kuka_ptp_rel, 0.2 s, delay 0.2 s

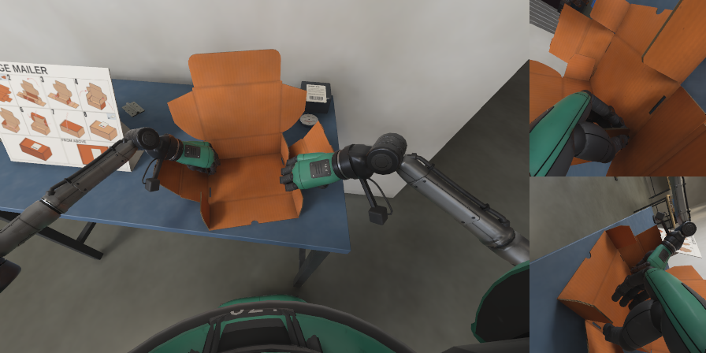R joints 9 51 -23 128 64 -62 -58, 391 -128 107, 42 1 -91, -1 100 0, 34, tips 15 22 124, 21 72 125, 4 72 125, -13 73 121, -28 75 109. L joints 41 40 -50 86 79 -55 -74, 524 132 26, 34 0 -94, 2 100 0, 0, tips 16 -41 123, 22 -53 125, 3 -52 124, -13 -51 121, -27 -50 109. Torso joints 304. Base. Head -5 50. Camera 103 -7 550, 59 -6 -81, -9 -100 1

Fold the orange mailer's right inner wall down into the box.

R: PTP_REL {A1 0.81, A2 -1.67, A3 -1.70, A4 -3.48, A5 -0.56, A6 1.24, A7 -2.23}
R: GRIP(28.3)
R: SET_thumb({thumb_x 0.0, thumb_y -1.0, thumb_z 0.8})
R: SET_index({index_x 0.0, index_y -1.2, index_z 0.4})
R: SET_middle({middle_x 0.0, middle_y -2.7, middle_z 0.4})
R: SET_ring({ring_x 0.0, ring_y 1.1, ring_z 0.0})
R: SET_little({little_x 0.0, little_y 1.1, little_z 0.0})
L: PTP_REL {A1 -0.02, A2 0.03, A3 0.00, A4 0.07, A5 -0.02, A6 0.01, A7 0.03}
